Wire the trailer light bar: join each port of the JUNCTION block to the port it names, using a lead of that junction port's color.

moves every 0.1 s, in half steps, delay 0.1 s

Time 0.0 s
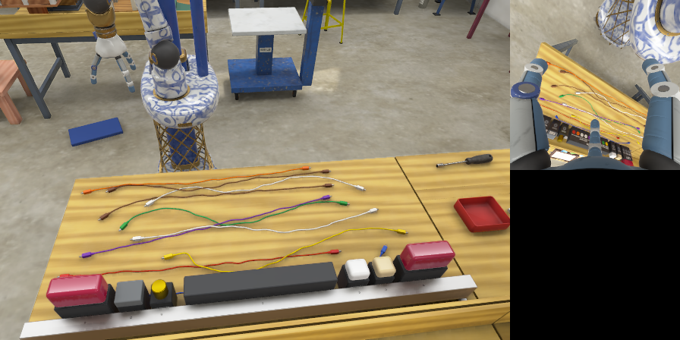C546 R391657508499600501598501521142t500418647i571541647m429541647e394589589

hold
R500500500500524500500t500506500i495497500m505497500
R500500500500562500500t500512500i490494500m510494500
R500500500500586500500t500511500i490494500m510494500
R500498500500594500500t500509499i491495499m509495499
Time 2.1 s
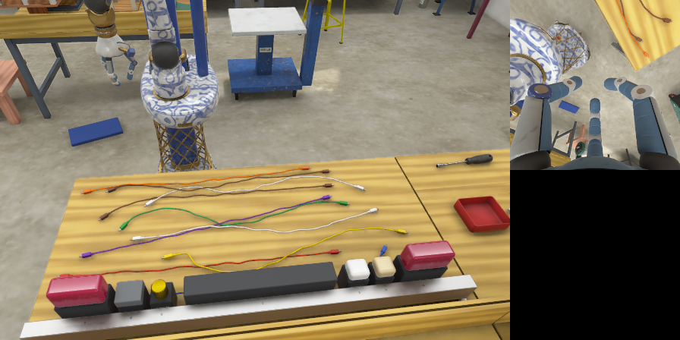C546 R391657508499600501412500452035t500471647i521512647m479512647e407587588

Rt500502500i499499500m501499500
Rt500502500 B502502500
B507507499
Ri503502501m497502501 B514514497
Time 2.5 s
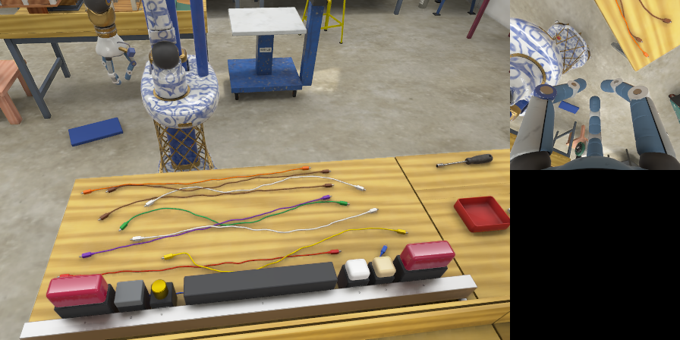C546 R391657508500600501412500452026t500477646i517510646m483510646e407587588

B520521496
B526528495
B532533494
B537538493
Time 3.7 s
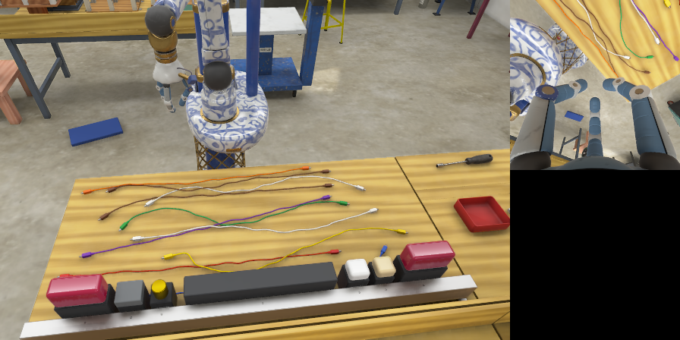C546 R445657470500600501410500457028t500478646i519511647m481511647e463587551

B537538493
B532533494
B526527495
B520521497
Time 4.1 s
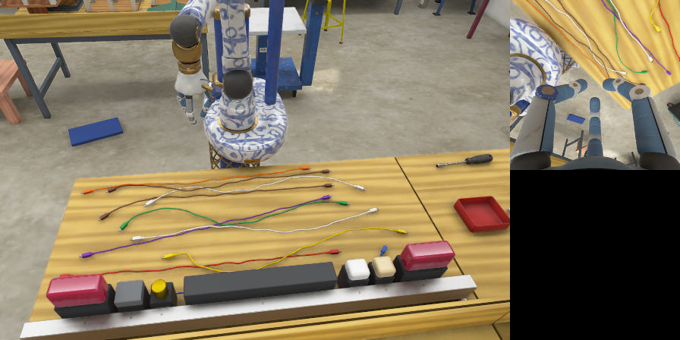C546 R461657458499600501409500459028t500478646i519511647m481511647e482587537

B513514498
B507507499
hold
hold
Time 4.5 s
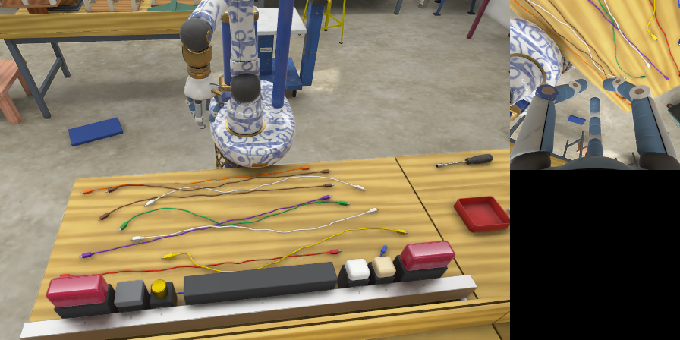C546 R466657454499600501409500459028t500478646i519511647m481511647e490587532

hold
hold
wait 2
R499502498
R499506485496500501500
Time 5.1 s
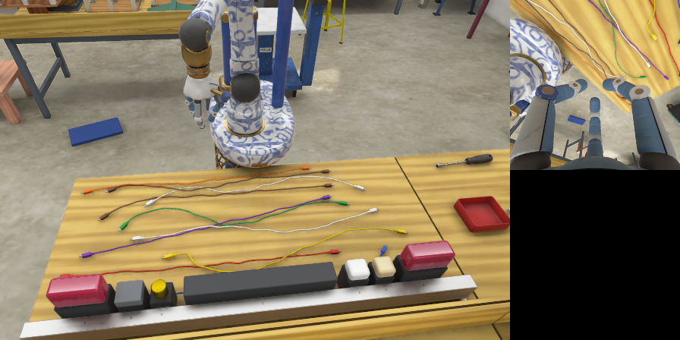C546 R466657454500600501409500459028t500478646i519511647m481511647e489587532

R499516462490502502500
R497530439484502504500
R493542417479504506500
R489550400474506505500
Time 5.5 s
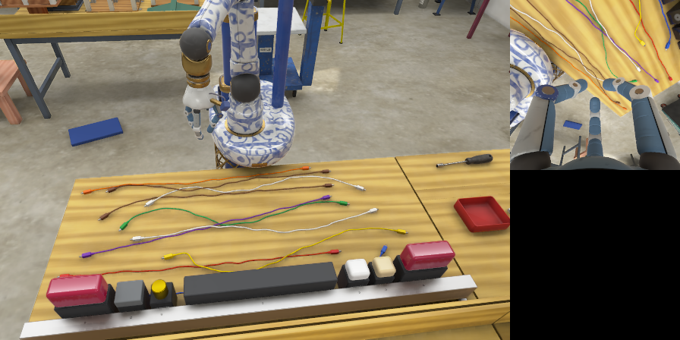C546 R465662444498600493408495461028t500478646i519511647m481511647e490587527

R482560387468508505500
R475568379462510507500
R466574378460512508500e499510420
R455578382458516509500e485516418
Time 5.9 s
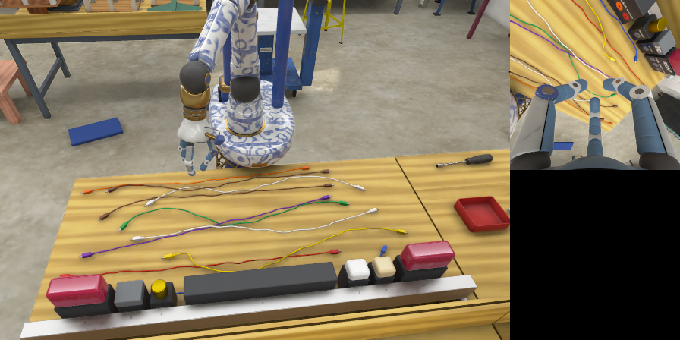C546 R461676418492595470406483470028t500478646i519511647m481511647e492587511

R442580393457520509500e476524417
R437578408457522511500e473528418
R430574425460524512500
R425570446464526513500
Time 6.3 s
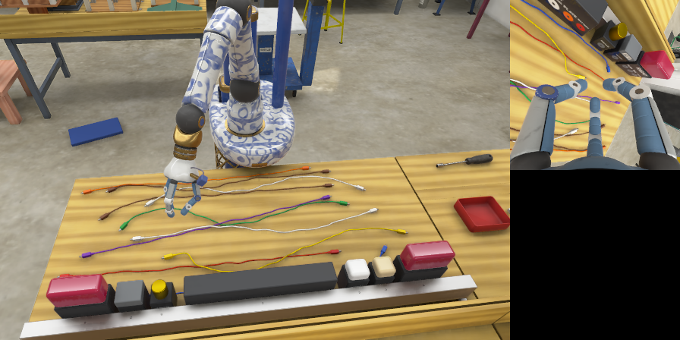C546 R446695394477580444405469494028t500478646i519511647m481511647e486594488

R424566466466526512500
R430558483471524513500e454540449
R435548496475524513500e457538458
R446538505481522511500e464532466
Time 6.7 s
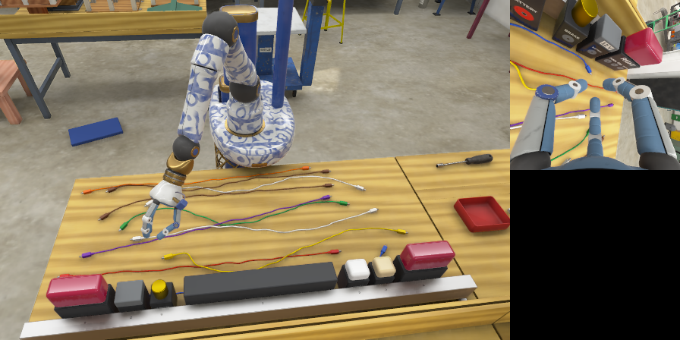C546 R430708389459564435409462519028t500478646i519511647m481511647e477603476

R458528509486516509500e471526474
R471518508492510507500e481518483
R487508505495506504500e490510491
R496502501
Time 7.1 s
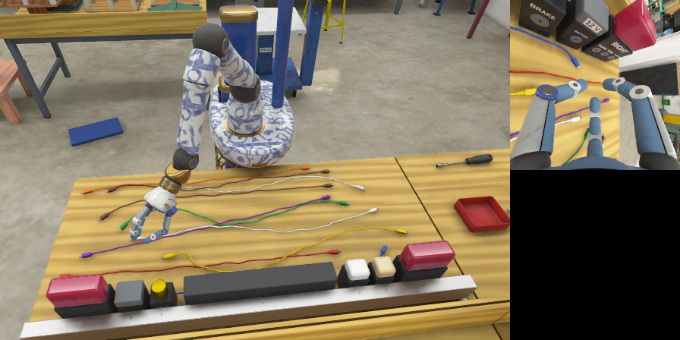C546 R424712390451558435413459529028t500478646i519511647m481511647e473606472

hold
R500500500
hold
R501510491
R504534471
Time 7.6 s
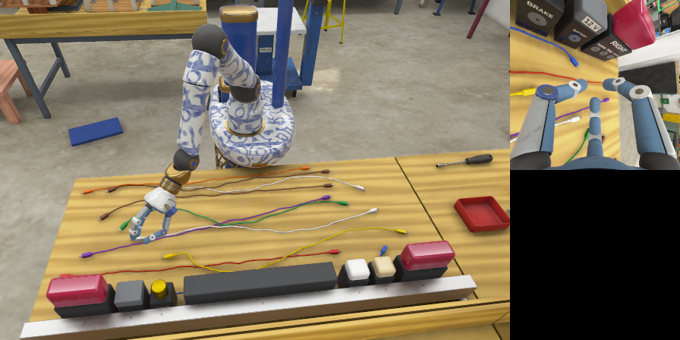C546 R424712390450557435414459530028t500478646i519511647m481511647e472607472

R506558451498500501500
R506572440495500504500
R509572442494500506500
R509562450490500508500
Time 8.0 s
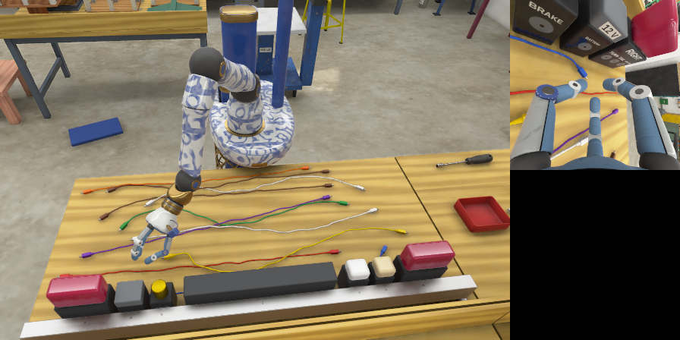C546 R425725379449555434414458531028t500478646i519511647m481511647e471617461

R507544466489500506500
R503520484
R501504497
hold
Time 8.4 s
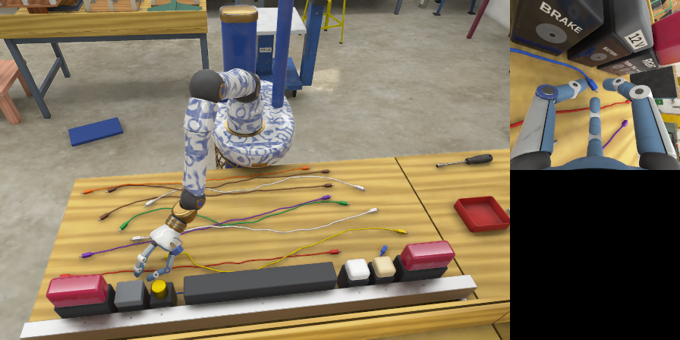C546 R426733373447550431416457533028t500478646i519511647m481511647e471629453

hold
hold
R472500487501500502500
R442504474
R432512470
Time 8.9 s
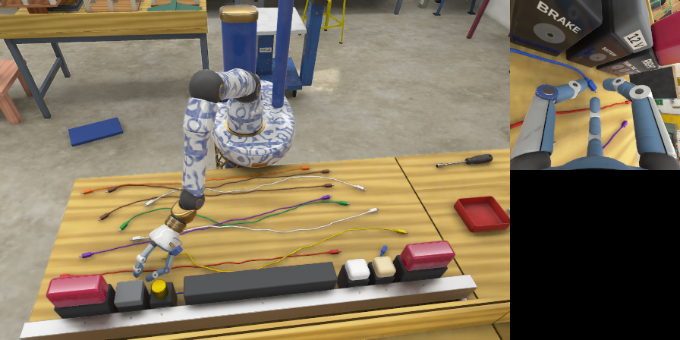C546 R424733372447550431416456533028t500478646i519511647m481511647e470630453

R435516473
R460526483
R484534497
R497522516
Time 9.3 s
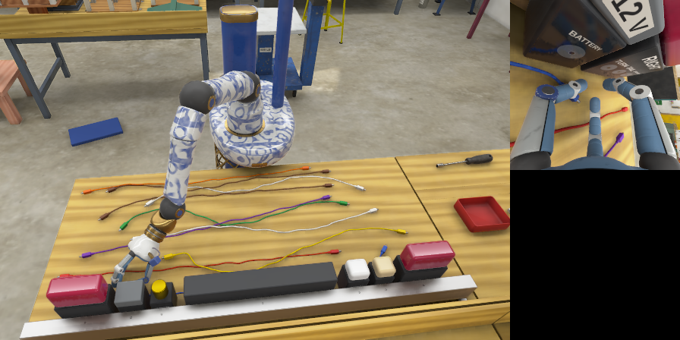C546 R411737366447550431416456533028t500478646i519511647m481511647e463637451

R496516536t500496502
R495514544t500494503
R496514548t500492503
R494514549
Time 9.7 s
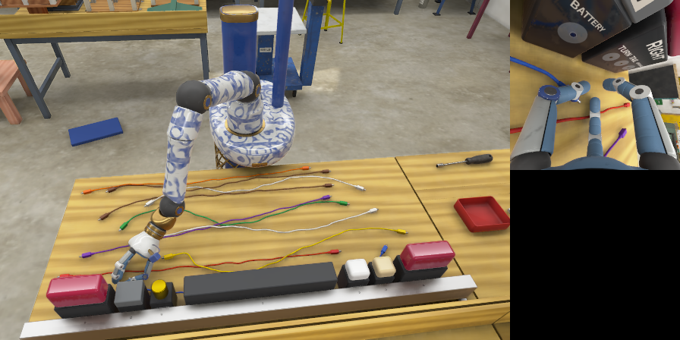C546 R410738371447549431416457534025t500483645i519511647m481511647e460637453

R496512546504500501500t500490503
R504498535504508501500
R514482521504516499500t500490503
R522474509504524499500t500492503
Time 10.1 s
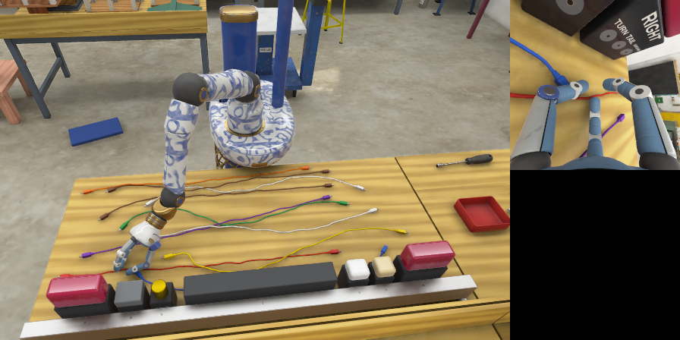C546 R409737380446550432417458535028t500479646i519511647m481511647e459633456

R525474506502532499500t500499500
R529484504501538497500t500504499
R532488501501538497500t500506498
R534492500503538497500
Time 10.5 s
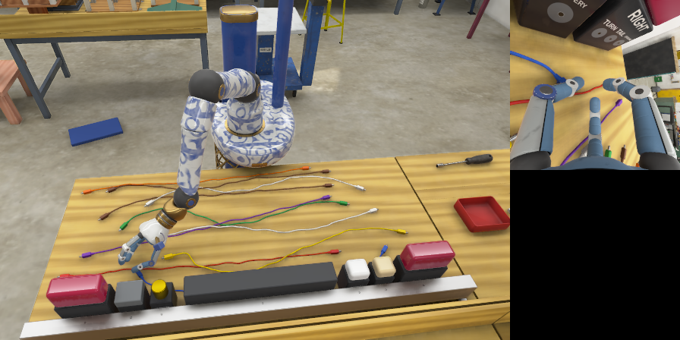C546 R414733382433552447426458552031t500473648i519511647m481511647e472629453

R532496501503538497500
R534498500501538496500
R532498501501538496500
R532498501503538497500
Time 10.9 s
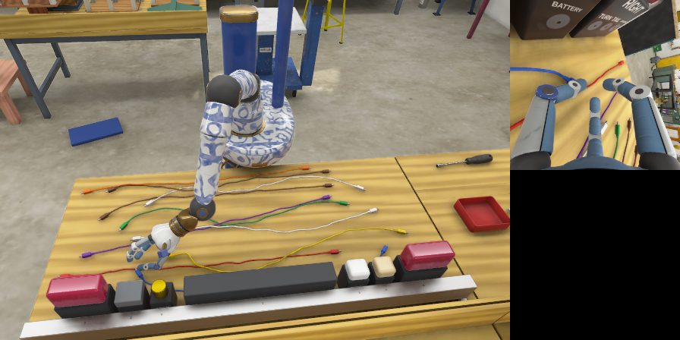C546 R420731383422554468442459570029t500478647i519511647m481511647e483631449

R530500502503538497500
R530500502501538496500
R528498501501534497500
R517500500502522499500
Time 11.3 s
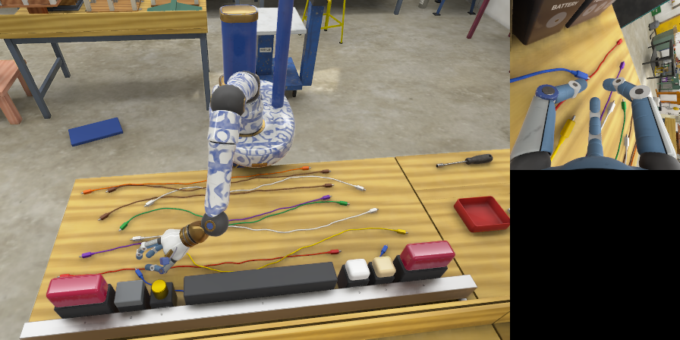C546 R427731384418556492463459584029t500478647i519511647m481511647e485636445

hold
hold
hold
hold
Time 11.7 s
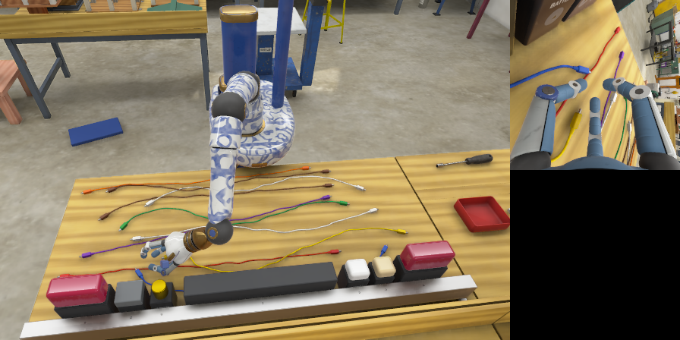C546 R429731384418557500472458586029t500478647i519511647m481511647e486640444

R500486506500492500500
R500474511498484501500
R497476510499476503500
R498490505499468503500
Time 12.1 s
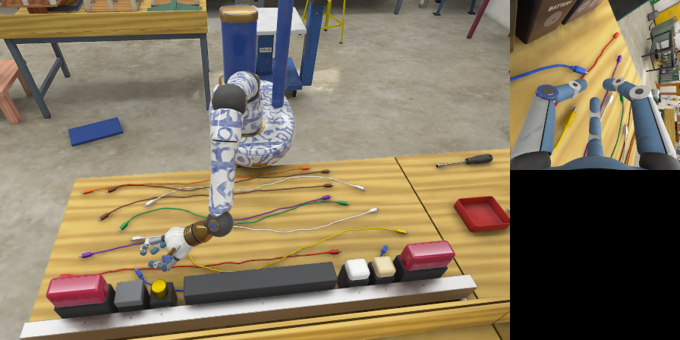C546 R429728385418556493465459584029t500478647i519511647m481511647e486635446

R499496503499464503500
R499494504499464503500e500468519
R498496505497466503500
R498500505497466503500
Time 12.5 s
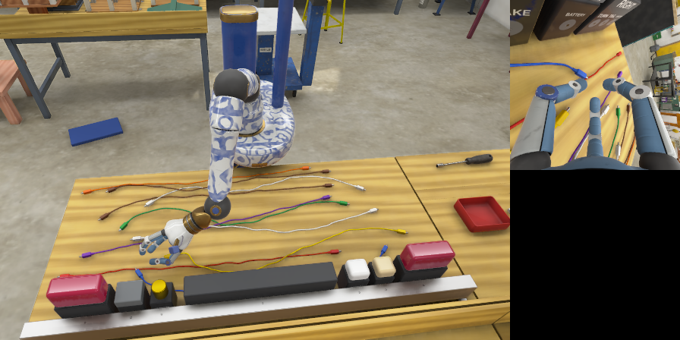C546 R428726385422554468442459571029t500478647i519511647m481511647e487625451

R498502505499464504500
R497502503499464504500
R495504504499466503500
R494504502499466503500
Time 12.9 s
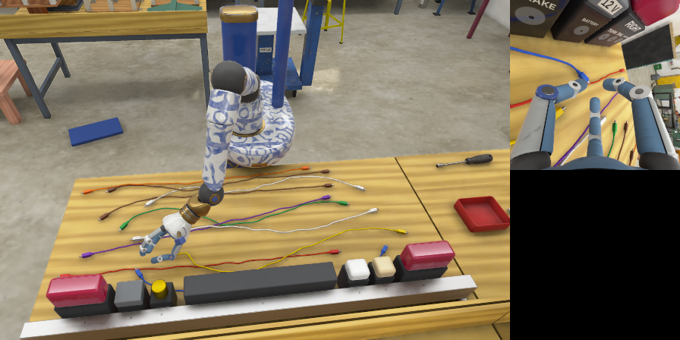C546 R428727386431552450428458556029t500478647i519511647m481511647e485622454

R496502501499464503500
R496504501499464503500
R497516497499474503500
R495526493499484503500
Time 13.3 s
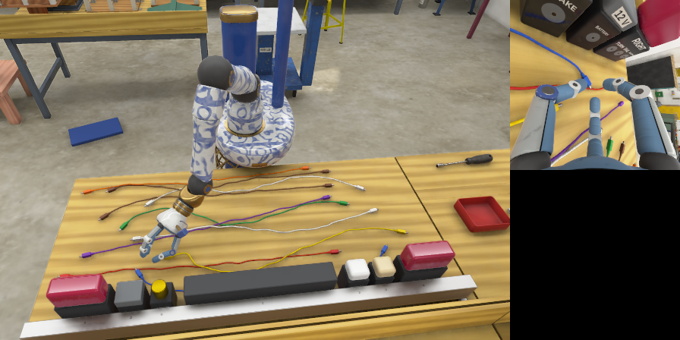C546 R428729385446551433417457535029t500478647i519511647m481511647e475622456

R498520494
hold
hold
hold
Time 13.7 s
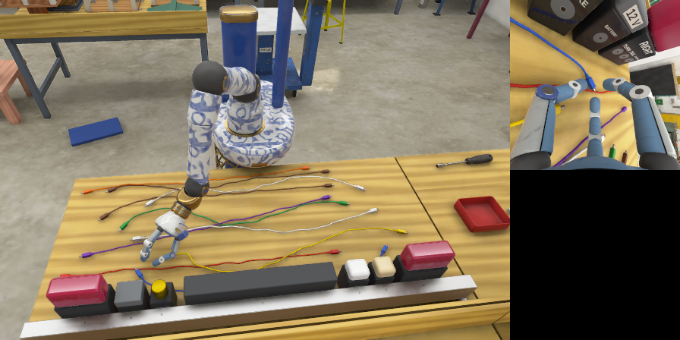C546 R428732385448550431416457532029t500478647i519511647m481511647e473624455

hold
R471502485
R443506472
R430514466
R435520468
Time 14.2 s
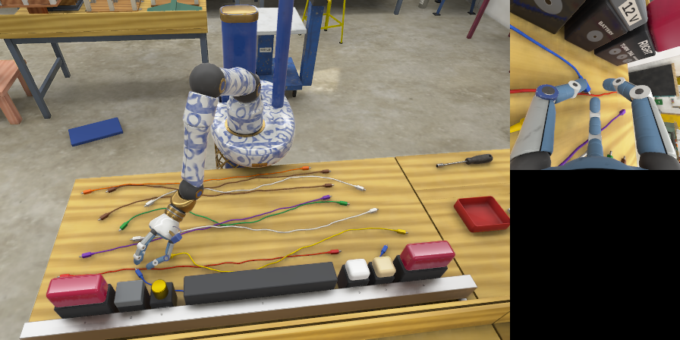C546 R422732381448550431416457533029t500478647i519511647m481511647e470626455

R461530480
R485534495
R497522516
R497514537
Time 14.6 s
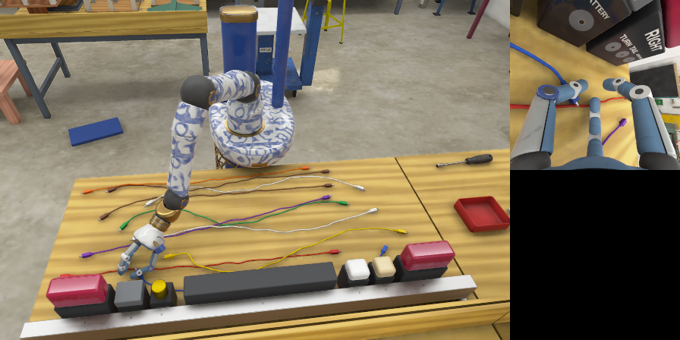C546 R413737376448550431416457533026t500481645i519511647m481511647e464634453

R496512546t500494503
R496512546t500492503
R496514546t500491503
R497510544503502501500t500489503
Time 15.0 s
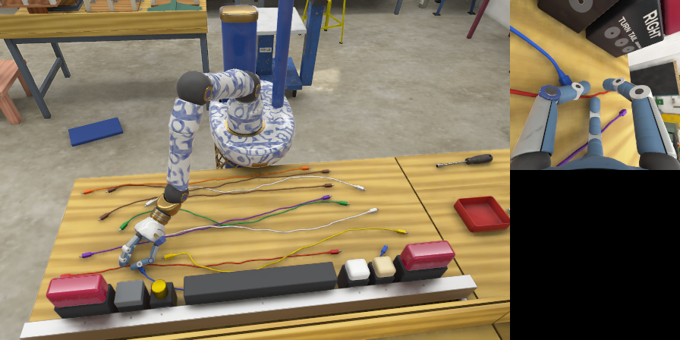C546 R412738384448549430416458533024t500484645i519511647m481511647e461631456

R504490528501508502500
R511476517502514499500
R513472506502524499500t500498501
R513480502501532497500t500503500
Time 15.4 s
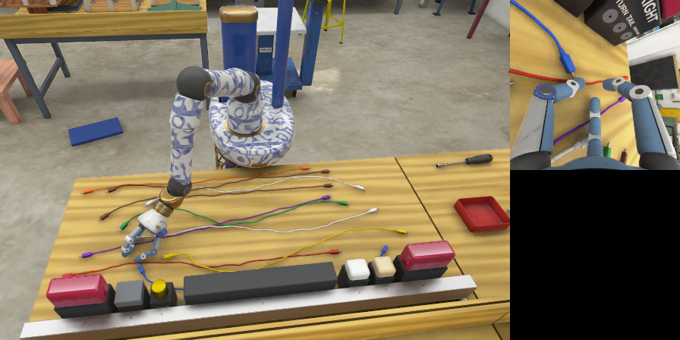C546 R412736391444550434417458537031t500474648i519511647m481511647e463628457

R518486496501536497500t500504499
R518488496501536497500
R519490495501536497500t500502499
R519494495501536497500
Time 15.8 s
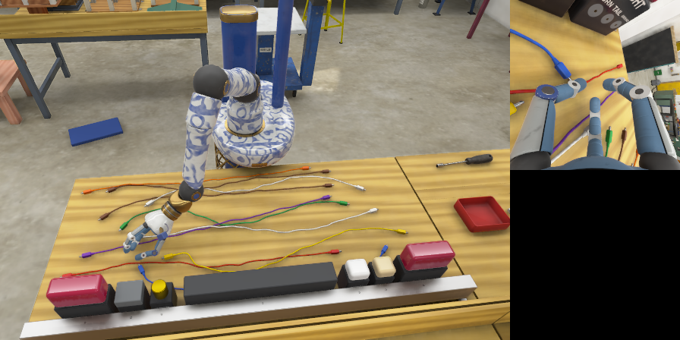C546 R414733391430552450429458556029t500477647i519511647m481511647e475626453

R521496492499536498500
R520496491499536498500
R521498492501536497500
R519500493501536496500
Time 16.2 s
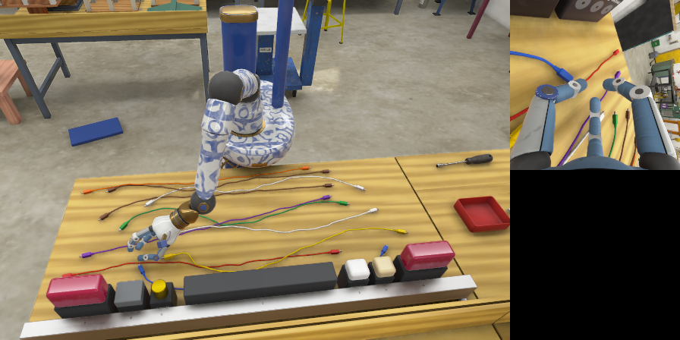C546 R418731391420553470446459573029t500478647i519511647m481511647e484629450

R517500494501536496500
R517498494501536497500
R516498492501536497500
R516500492499536498500
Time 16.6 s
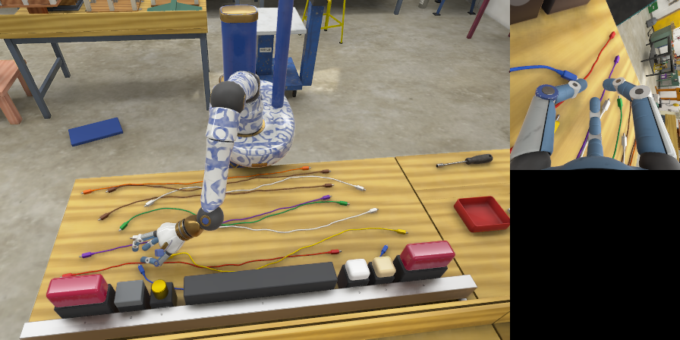C546 R422731390417555493466460585029t500478647i519511647m481511647e485634446

R517500494499536498500
R517498494501534497500
R514498493501534497500
R514500493499536498500
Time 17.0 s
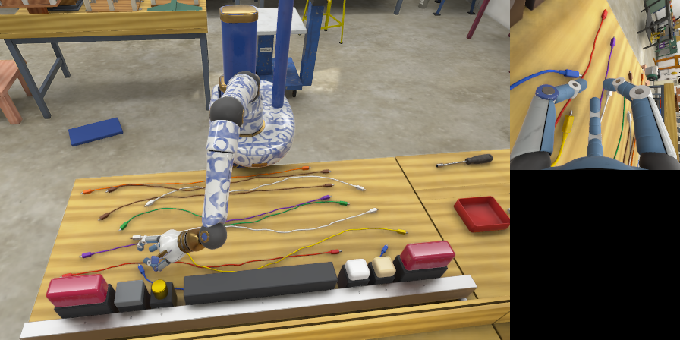C546 R426731389419556516490460591028t500478647i519511647m481511647e484644443

R514500493499536498500
R512498493501532497500
R508498497501520497500
R502500499500506500500
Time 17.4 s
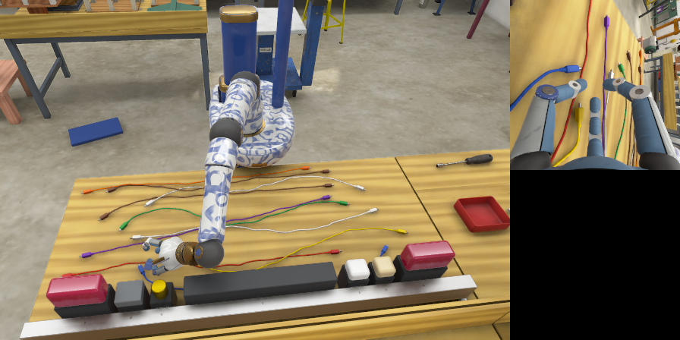C546 R430731388427558537513459590028t500478647i519511647m481511647e483661439

hold
hold
hold
hold
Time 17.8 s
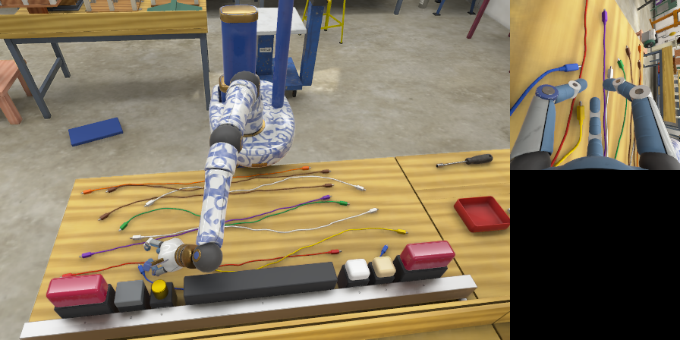C546 R430731388428558539516459590028t500478647i519511647m481511647e483664439

R487500492494486500500t500498500i502501500m498501500
R475500484489470498500
R470500483486464497500
R472502482486464497500
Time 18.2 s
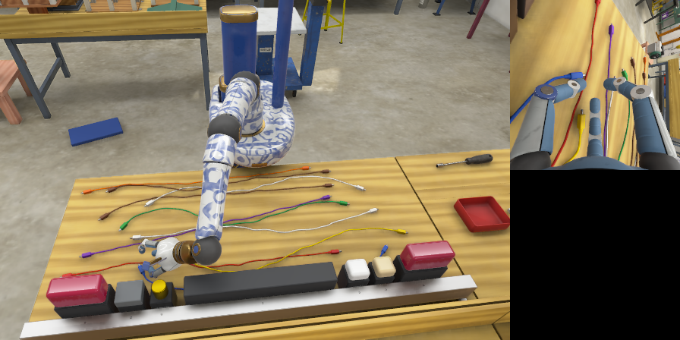C546 R425731385423560522499465594032t500476647i521512647m479512647e481652441

R472506482486466497500
R473514484488470496500
R483528489492482496500
R494538496497492499500t500502500i498499500m502499500
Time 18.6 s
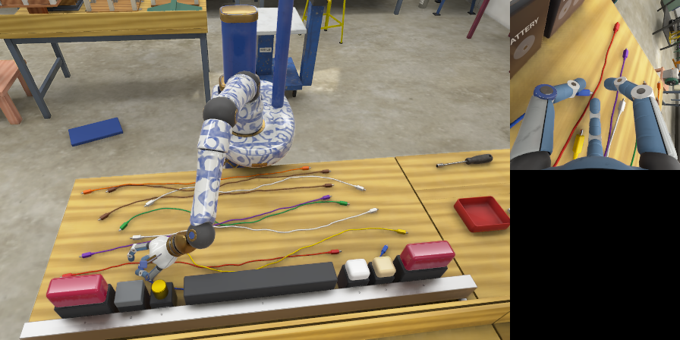C546 R420734381423563502480473594033t500476647i521512647m479512647e480644444

R499526498507484502500t500504499i495497498m505497498
R501510502513472502500t500508497i489494495m511494495
R499504503516466503500t500501500i499500500m499499500
R498502501517466505500t500498501m496501502
